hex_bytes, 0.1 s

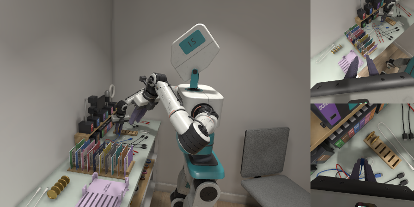R -250 712 1536, -16 94 30, 89 0 46, 15. L -80 388 983, -39 85 36, 68 0 73, 30. Base. Camera 767, 2 29 96, 100 -5 0

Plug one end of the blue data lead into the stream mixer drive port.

8217D681C84C838715FFF800800800800800800C38800800800
